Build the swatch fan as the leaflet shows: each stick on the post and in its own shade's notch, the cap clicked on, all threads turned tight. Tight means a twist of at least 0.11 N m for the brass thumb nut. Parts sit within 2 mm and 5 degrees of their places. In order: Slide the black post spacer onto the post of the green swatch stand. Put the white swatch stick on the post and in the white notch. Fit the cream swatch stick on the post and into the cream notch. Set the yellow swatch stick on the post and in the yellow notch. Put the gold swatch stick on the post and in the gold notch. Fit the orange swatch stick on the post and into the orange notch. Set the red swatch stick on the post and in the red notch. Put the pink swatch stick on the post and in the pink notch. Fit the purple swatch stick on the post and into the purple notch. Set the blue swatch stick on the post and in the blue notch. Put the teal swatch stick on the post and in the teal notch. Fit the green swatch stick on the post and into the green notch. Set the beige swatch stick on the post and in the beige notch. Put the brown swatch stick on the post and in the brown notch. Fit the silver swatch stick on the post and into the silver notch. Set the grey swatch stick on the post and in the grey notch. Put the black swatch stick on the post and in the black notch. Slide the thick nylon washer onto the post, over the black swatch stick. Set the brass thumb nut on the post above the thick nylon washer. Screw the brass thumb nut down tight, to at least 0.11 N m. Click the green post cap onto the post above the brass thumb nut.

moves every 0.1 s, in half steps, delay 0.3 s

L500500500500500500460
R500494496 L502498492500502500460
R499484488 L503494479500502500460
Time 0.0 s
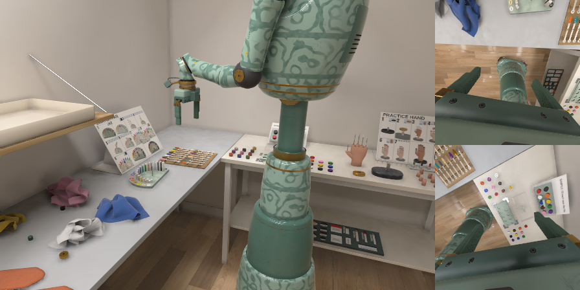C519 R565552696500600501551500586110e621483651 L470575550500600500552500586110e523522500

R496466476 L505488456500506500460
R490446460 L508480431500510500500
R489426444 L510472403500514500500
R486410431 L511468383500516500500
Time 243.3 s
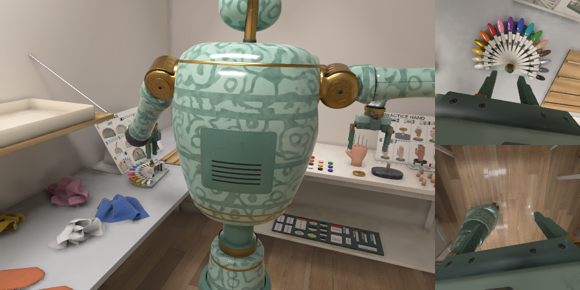C519 R641590519500600500598500482110e657518450 L424628590500600500533500594064e426582518

L519494441
L513500462e477498469
L507502481
hold
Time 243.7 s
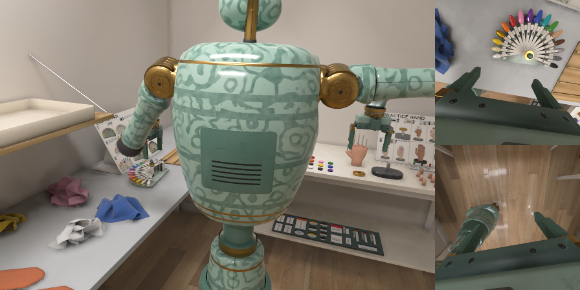C519 R640590518500600500598500482110e657518450 L429623575500600501533499594110e422587505

L501500498
hold
hold
hold
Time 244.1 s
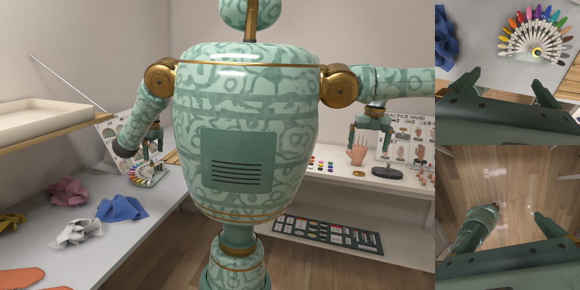C519 R640590519500600500598500482110e657518450 L430623573500600500533500594110e420586503

hold
hold
hold
hold
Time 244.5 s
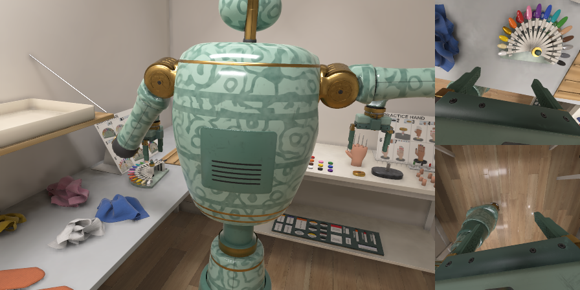C519 R640590519500600500598500482110e657518450 L430623573500600500533500594110e420586503

hold
hold
hold
hold
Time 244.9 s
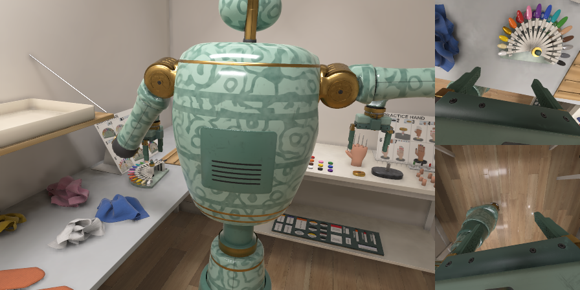C519 R640590519500600500598500482110e657518450 L430623573500600500533500594110e420586503

done
